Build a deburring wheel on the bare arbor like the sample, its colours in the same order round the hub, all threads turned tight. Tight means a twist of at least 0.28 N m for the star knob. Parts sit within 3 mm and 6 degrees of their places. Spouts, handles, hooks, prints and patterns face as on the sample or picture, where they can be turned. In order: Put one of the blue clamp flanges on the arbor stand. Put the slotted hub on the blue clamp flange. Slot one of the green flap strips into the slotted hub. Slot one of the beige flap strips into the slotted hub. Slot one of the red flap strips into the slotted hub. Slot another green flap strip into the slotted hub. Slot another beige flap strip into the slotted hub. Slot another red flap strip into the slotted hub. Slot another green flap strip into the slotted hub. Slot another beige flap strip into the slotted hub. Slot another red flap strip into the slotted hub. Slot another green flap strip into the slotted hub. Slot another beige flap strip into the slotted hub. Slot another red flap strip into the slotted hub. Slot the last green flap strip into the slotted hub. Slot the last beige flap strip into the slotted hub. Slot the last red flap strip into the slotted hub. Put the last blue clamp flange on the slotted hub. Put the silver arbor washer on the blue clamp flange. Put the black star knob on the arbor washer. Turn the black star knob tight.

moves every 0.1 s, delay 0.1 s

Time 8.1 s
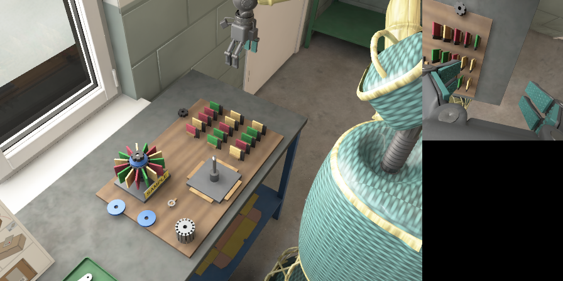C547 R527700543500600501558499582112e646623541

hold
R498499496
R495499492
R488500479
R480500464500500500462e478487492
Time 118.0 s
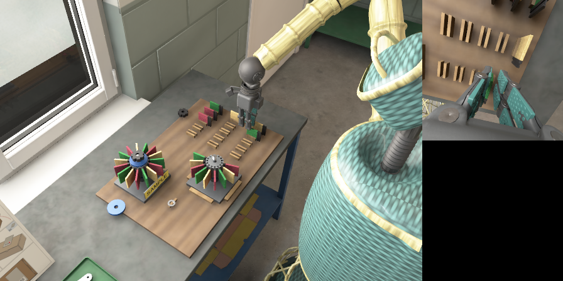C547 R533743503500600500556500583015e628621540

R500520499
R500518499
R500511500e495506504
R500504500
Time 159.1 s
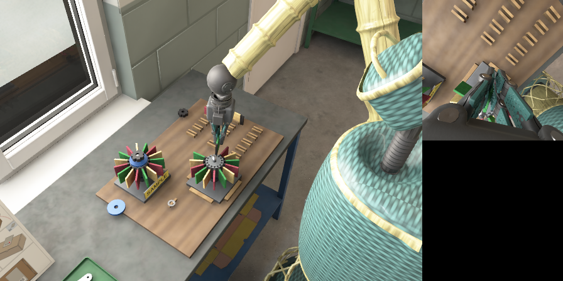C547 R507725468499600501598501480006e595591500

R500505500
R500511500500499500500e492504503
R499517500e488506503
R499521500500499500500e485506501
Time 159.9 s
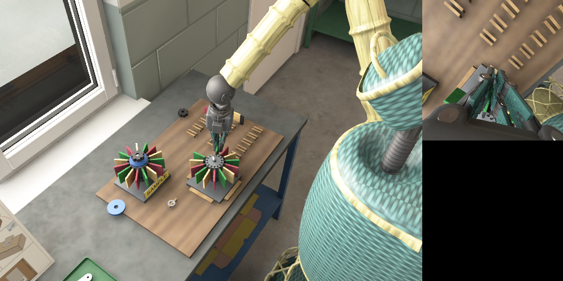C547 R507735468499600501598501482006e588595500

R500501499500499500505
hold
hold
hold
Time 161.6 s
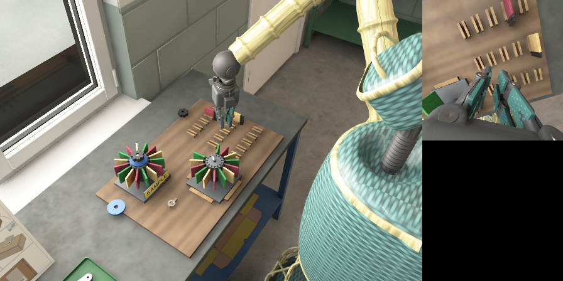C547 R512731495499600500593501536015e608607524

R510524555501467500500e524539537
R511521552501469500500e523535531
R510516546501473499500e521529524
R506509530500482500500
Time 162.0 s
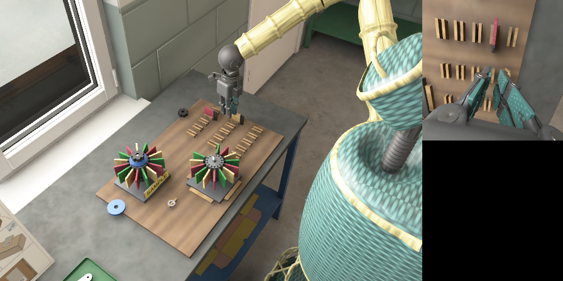C547 R516740518499600500567501575015e618623541

R503504516500490500500
R501500506501496500500
R500500501
hold
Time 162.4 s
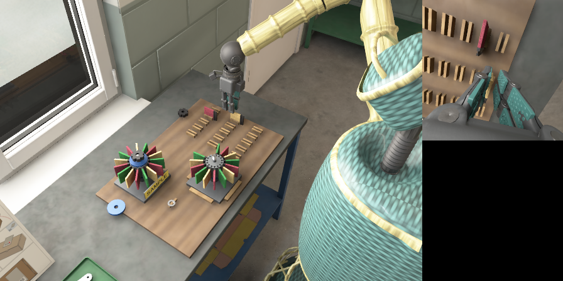C547 R518742525500600499556501583015e623629546

hold
R500503500
R500507499501501500500
R500515499
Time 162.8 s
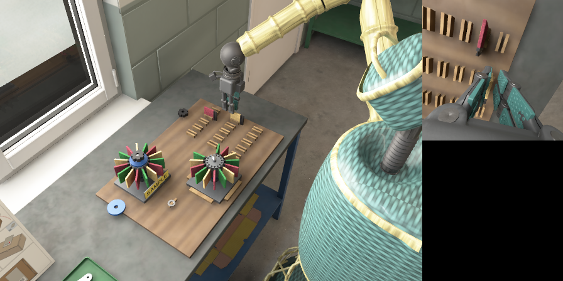C547 R518743525500600500556500583015e623629545

R500520500501501501500
R500518500e494507504
R500511500
R500504499
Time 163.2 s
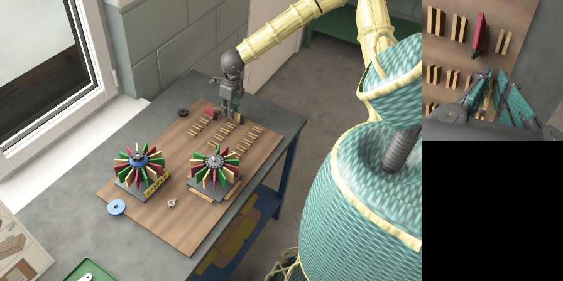C547 R518750525499600501557500582015e619631546

hold
hold
R500500500500500500485
hold
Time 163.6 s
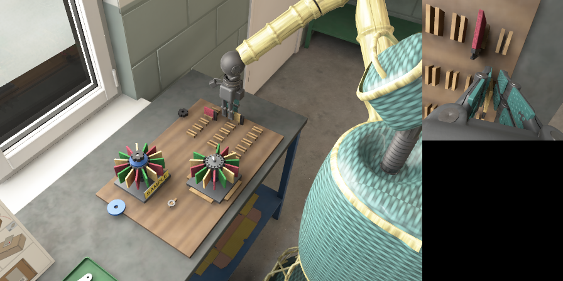C547 R518751525499600501557500582015e619631546

hold
hold
hold
hold
R500493499
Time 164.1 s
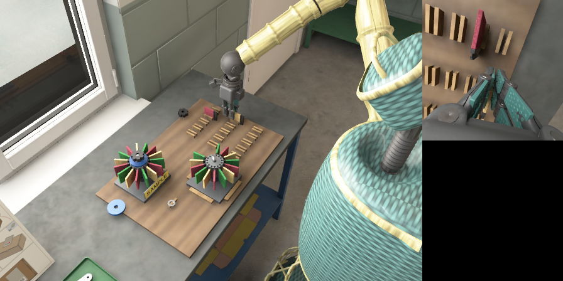C547 R518751525499600501557500582006e619631546

R499485499
R499470497500501500500e510490494
R497458492500503499500e511485491
R493452478500508499500e503477484
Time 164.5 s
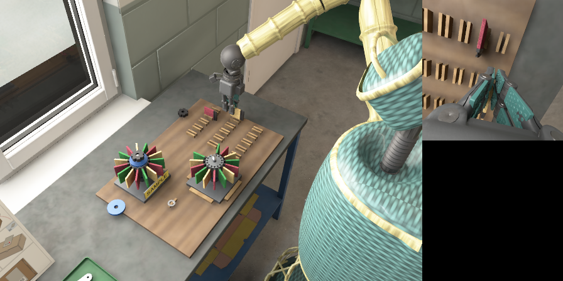C547 R517742524499600501558500581006e622629545

R487451463500513500500e493469477
R483457452500516500500e484465472
R482464447500518500500e477466468
R482480446499520500500e471470468
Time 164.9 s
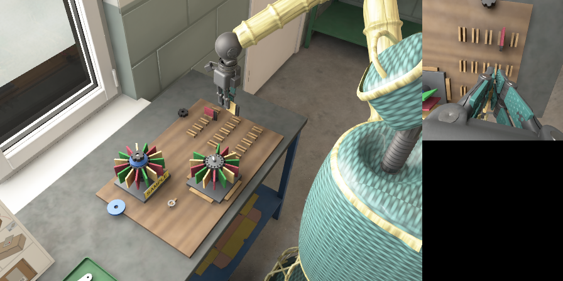C547 R512722508499600502573499568006e620616536

R481492445499521500500e465473467
R480499444499520500500e462476465
R481500444499520500500e463478463
R483500448499519501500e466480463
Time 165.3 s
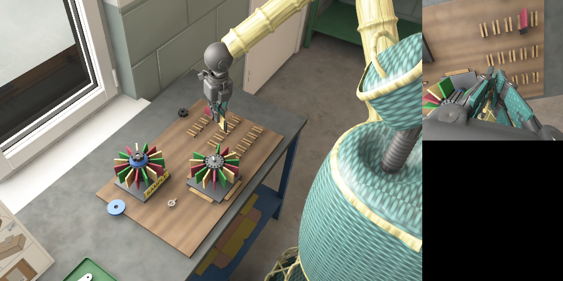C547 R504719484500600502590499544006e606604521

R485500454499517501500e471483466
R489501468499511500500e480490476
R493501483499506500500e489496488
R497502494e496500497
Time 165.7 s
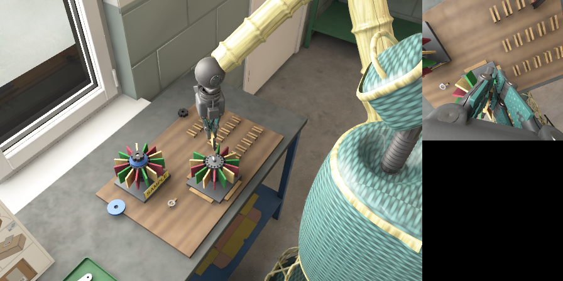C547 R499719467500600502597500524006e593596506

R500503499e498501500
R500503500e499501501
Re499500500
hold
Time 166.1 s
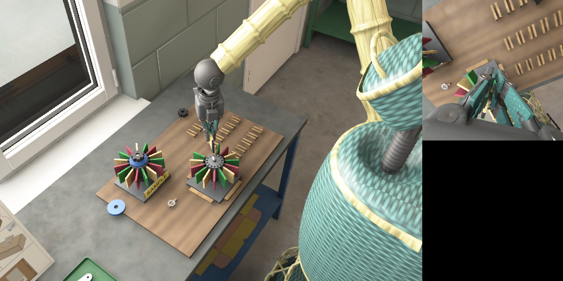C547 R499720467499600501597500523006e592596505

hold
R500500500
R500502501
R500504502500500501500
R500505503
R500505503501500501500
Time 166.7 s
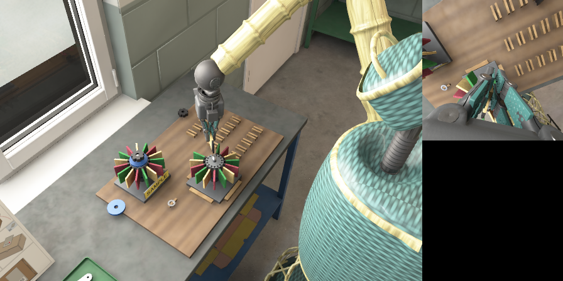C547 R499721467499600501597501523006e592596505

R500505502
R500505500
R500505500e498503504
R500506500e498504504
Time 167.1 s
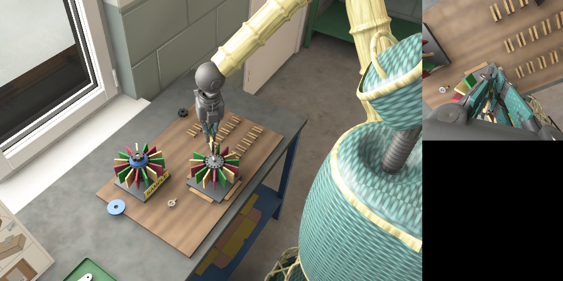C547 R499723468498600502597501523006e591596505

R500506500e497502502
R500504500e498501500
R500499500
hold
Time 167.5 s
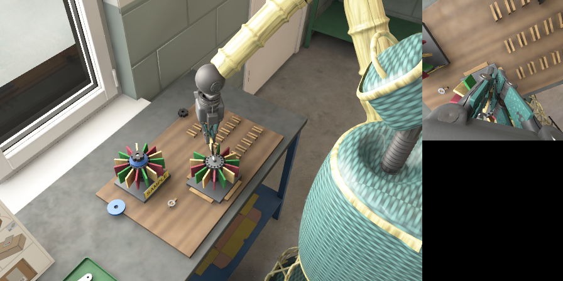C547 R498725468498600501597502523006e590598506

hold
hold
hold
hold
R499498500
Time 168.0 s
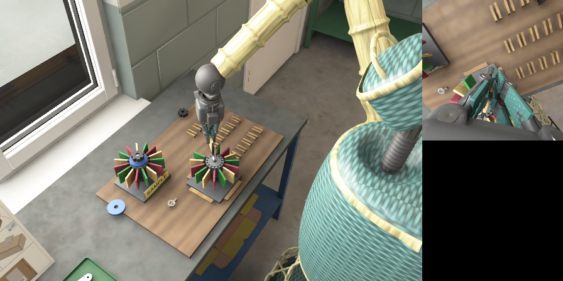C547 R499725468498600502597501523006e590597506

R499496499
R500495498
R501495497
R501496497
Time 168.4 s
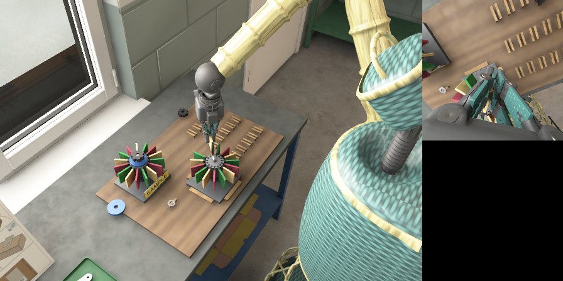C547 R498723468498600502597502523006e591597505

hold
hold
R500500499
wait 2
R500500500
R501501502500502500500
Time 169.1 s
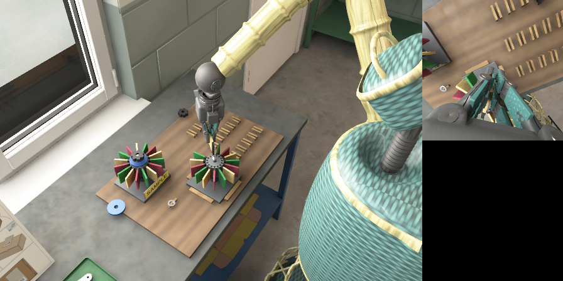C547 R499722467498600502597501523006e591596505

R502503503499503500500
R501504502
R500505501500501500500
R500506500
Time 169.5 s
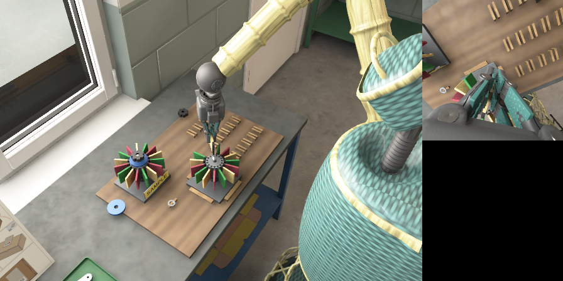C547 R499724468498600501598502520006e591597505

R500506499
R500505500
R500505500
hold
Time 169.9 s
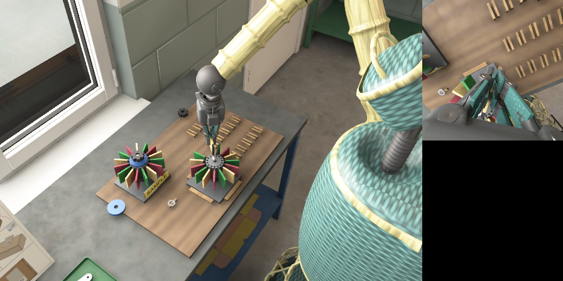C547 R499726468498600501598502520006e590597504

R500501500
R500500500
hold
hold
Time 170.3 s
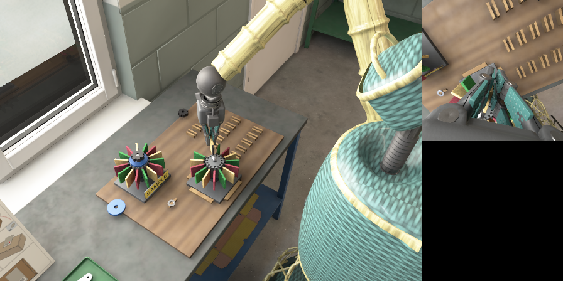C547 R499727468498600501598502520006e589597504

R499504499500499500500e497504503
R499509499e493505504
R498515500500498500500e490506502
R497518500500497500500e487506501
R498517499e488506501
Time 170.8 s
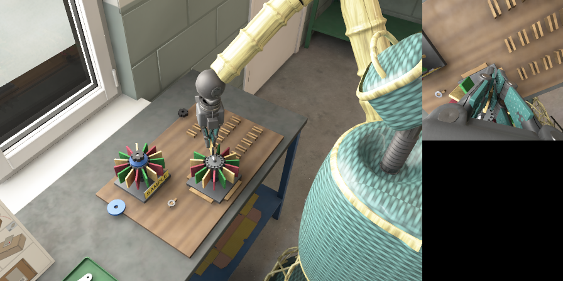C547 R499730468498600501598502522006e587599505

R499513499500498500500
R500508500
R500504500500499500510
R500501500500500500505
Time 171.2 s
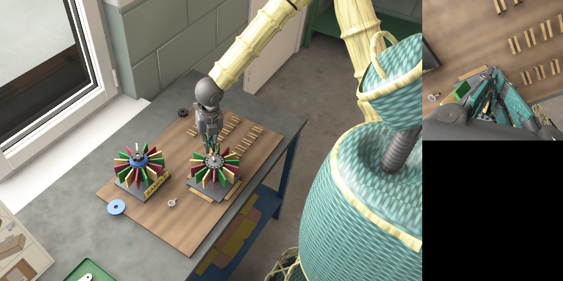C547 R498736468498600501597501525006e582601506

hold
R500500499
hold
hold
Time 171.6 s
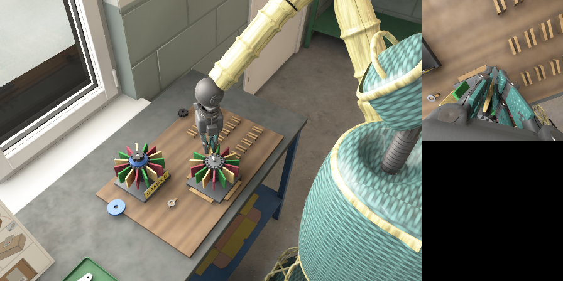C547 R498737468498600501597501525011e582601506

hold
R500493500
R500486500
R500478501e515495503
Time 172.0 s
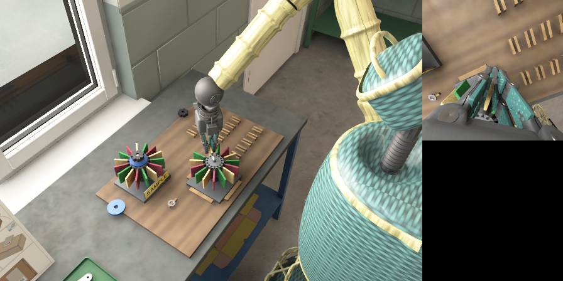C547 R498735468498600501597501525011e583601505

R499474505500498500500e518497507
R498482519500494500500e517504516
R497495533500489500504e514514526
R496505548500484499500e513523536
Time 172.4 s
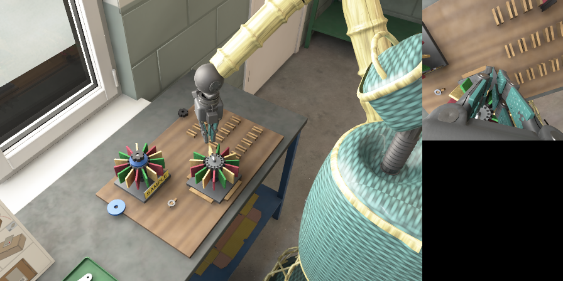C547 R497727473498600501595502531011e589600509

R494510558500481499500e513529540
R494515560500480499500e511532539
R495520561500480500500e509534537
R495523561501479500500e508534534
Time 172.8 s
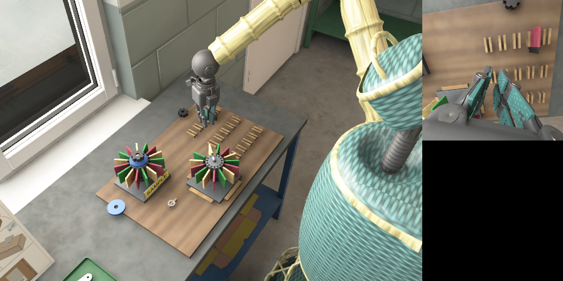C547 R495731497499600500583501556015e595612525

R495523560501480500500e507534530
R494519557501481500500e507532526
R495514552501483500500
R497509536501488500500
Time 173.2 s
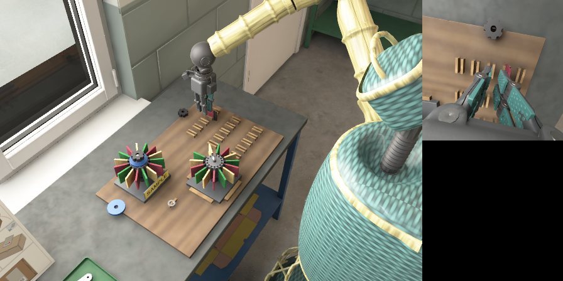C547 R492740523500600500564500577015e598627539

R498504519501493500500
R498500506
hold
R500500500500500500500
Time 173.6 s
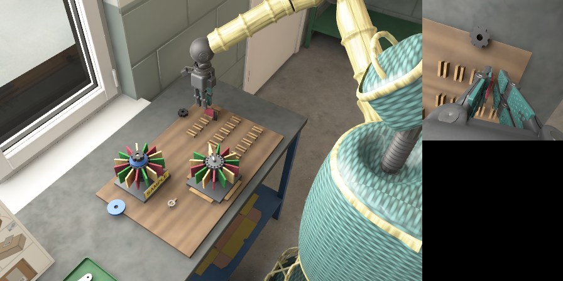C547 R492742530500600500556500583015e599632543

hold
hold
R499503499501500501500
R500507498
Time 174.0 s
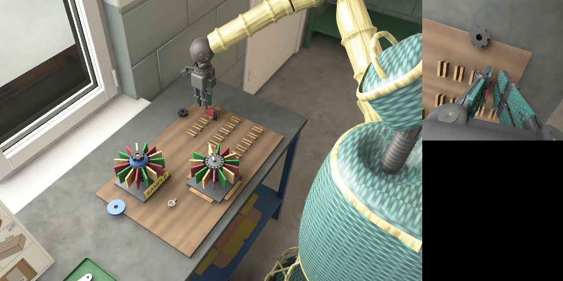C547 R492742531500600500556500583015e600632543

R500515499
R500521500e493509504
R500518500e494508504
R500510499e497504502
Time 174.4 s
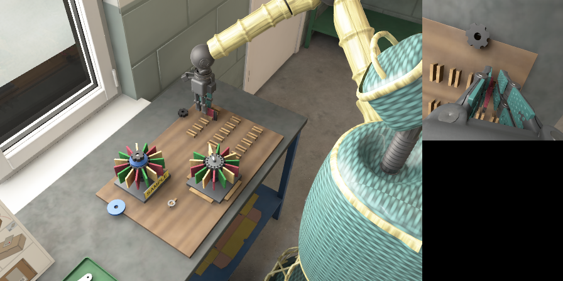C547 R492749530499600501556500583015e597634543

R501504499e499502501
Re500501500
R500500500
R500499499501500500485
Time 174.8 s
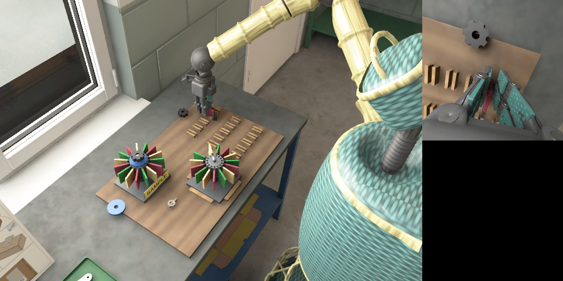C547 R492751530499600501556500583015e597635544

hold
R499500499500500500500
hold
R500500500
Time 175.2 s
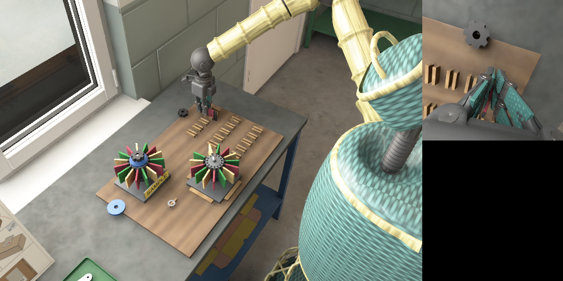C547 R492751530499600501556499583006e596634543

hold
hold
R500493500
R500484499
